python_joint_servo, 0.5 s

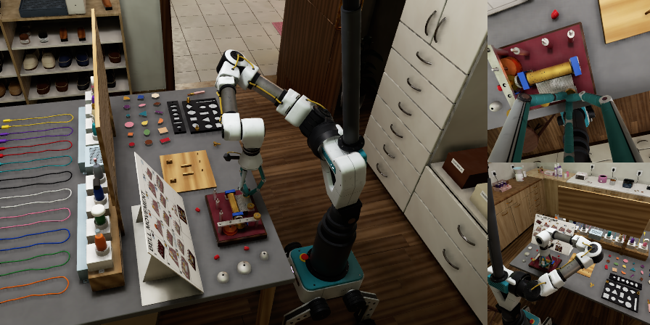R joints 132 40 -103 126 -69 81 37, 390 -69 75, 0 2 -100, -71 -70 -2, 0, tips 0 -10 197, 0 0 194, -8 5 197. Torso joints 176. Base. Camera 758 982 1228, -23 -71 -67, -96 26 6
arm.servo_j([2.310, 0.705, -1.806, 2.198, -1.211, 1.418, 0.648])
arm.gripper.move(0.000)
arm.move_thumb(0.000, -0.010, 0.197)
arm.move_index(0.000, 0.000, 0.194)
arm.move_middle(-0.008, 0.005, 0.197)
torso.move(0.176)
base.move(0.000, 0.000, 0.000)

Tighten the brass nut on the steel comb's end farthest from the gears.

arm.servo_j([2.284, 0.698, -1.802, 2.189, -1.235, 1.436, 0.519])
arm.gripper.move(0.038)
arm.move_thumb(0.000, -0.022, 0.199)
arm.move_index(0.027, 0.015, 0.201)
arm.move_middle(-0.020, 0.012, 0.199)
